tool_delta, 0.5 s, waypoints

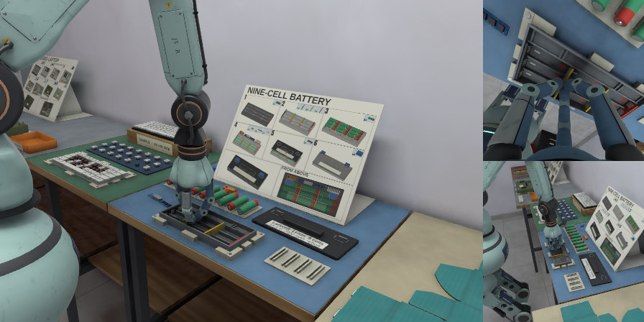R -104 415 771, -3 100 7, 76 7 -65, 1, tips 0 -9 147, 6 5 146, -6 5 146. Base. Camera 442, 1 34 94, 100 -2 0

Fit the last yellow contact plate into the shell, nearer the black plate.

R500500501500500500509t500494501i505503500m495503500
